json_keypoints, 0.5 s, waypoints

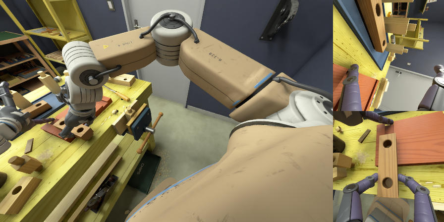R 481 59 952, 37 41 -84, 44 -87 -23, 39, tips 0 -28 145, 0 27 146. L 676 158 996, 92 -25 -31, 34 9 94, 126, tips 0 102 126, 0 -80 145. Base. Head -40 48. Camera 86 -49 1322, 51 -43 -74, -64 -77 0
{"right": {"points": [436.8, 9.9, 1051.8, 468.4, 84.1, 958.3, 494.1, 33.1, 944.8], "thumb": [0.0, -28.2, 144.7], "index": [0.0, 27.1, 145.7]}, "left": {"points": [566.3, 187.4, 1033.1, 701.5, 164.6, 1064.0, 651.5, 151.1, 927.4], "thumb": [0.0, 101.6, 126.4], "index": [0.0, -79.7, 145.5]}, "base": [0.0, 0.0, 0.000], "head": [-0.697, 0.836]}

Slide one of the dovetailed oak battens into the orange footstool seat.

{"right": {"points": [454.4, 27.1, 1049.8, 492.6, 94.8, 955.8, 510.9, 55.8, 945.6], "thumb": [0.0, -1.4, 135.5], "index": [0.0, -12.1, 128.1]}, "left": {"points": [544.3, 173.5, 1033.9, 680.8, 149.0, 1056.5, 621.4, 131.3, 924.2], "thumb": [0.0, 101.8, 126.3], "index": [0.0, -112.9, 112.6]}, "base": [0.1, -0.1, 0.000], "head": [-0.696, 0.836]}
